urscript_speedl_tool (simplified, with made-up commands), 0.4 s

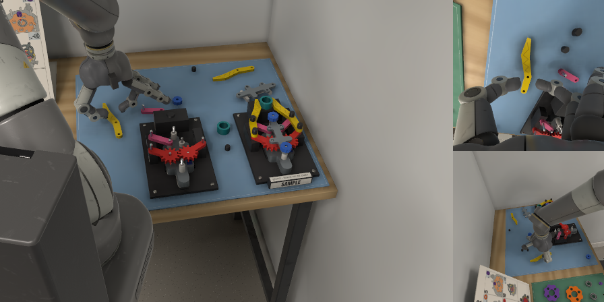R -229 819 926, 4 100 2, 87 -5 49, 26, tips 0 -26 158, 30 123 159, 0 23 160, -30 125 157. Base. Camera 1658, 4 71 70, 100 -5 0

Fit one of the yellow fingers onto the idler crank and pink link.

speedl(in_tool([-0.001, 0.001, 0.023, 0.00, 0.00, 0.00]), a=5)
rq_move(212)
set_thumb([0.000, 0.000, 0.000])
set_index([0.000, 0.000, 0.000])
set_middle([0.000, 0.000, 0.000])
set_ring([0.000, 0.000, 0.000])
set_base([0.000, 0.000, 0.000])
